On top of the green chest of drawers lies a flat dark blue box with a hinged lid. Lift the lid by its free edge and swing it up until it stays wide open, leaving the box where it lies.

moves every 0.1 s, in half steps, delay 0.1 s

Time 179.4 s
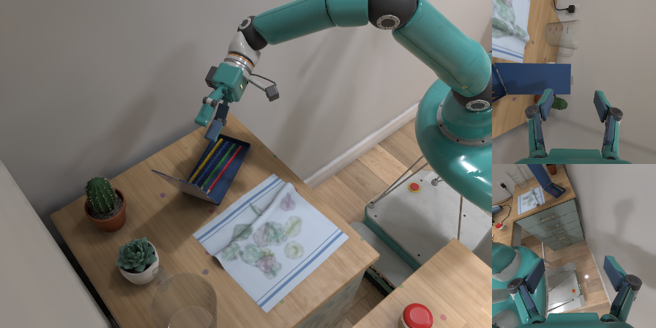C553 R606686552437564457458519589096e700620543 L475692414458534416486406469070e560640443

done
